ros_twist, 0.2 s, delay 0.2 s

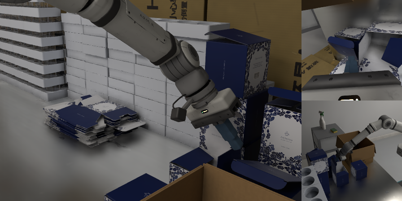R 822 -181 211, 35 -47 -81, 0 86 -51, 0. Camera 219 -519 530, 67 67 -31, 71 -71 0

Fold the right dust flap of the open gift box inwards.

twist: {linear: {x: -0.001, y: 0.093, z: -0.046}, angular: {x: -0.03, y: -0.01, z: 0.00}}
gripper: {position: 0.000}
